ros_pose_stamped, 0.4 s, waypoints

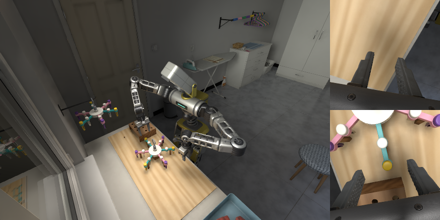R 366 -175 185, 2 20 -98, 99 -12 0, 70. L 310 229 181, 0 0 -100, -100 -6 0, 36. Base. Camera 855 687 1113, -52 -62 -59, -74 67 -6
right_pose: {position: {x: 0.3655, y: -0.1751, z: 0.1853}, orientation: {x: -0.744, y: -0.660, z: -0.076, w: 0.070}}
right_gripper: {position: 0.0702}
left_pose: {position: {x: 0.3098, y: 0.2293, z: 0.1808}, orientation: {x: 0.727, y: -0.687, z: 0.002, w: 0.000}}
left_gripper: {position: 0.0360}
base: {forward: 0.0000, left: 0.0000, turn_left: 0.000}

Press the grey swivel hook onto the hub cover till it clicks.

right_pose: {position: {x: 0.3601, y: -0.2304, z: 0.1807}, orientation: {x: -0.749, y: -0.663, z: 0.002, w: 0.002}}
left_pose: {position: {x: 0.3099, y: 0.2293, z: 0.1812}, orientation: {x: 0.727, y: -0.687, z: 0.002, w: 0.000}}
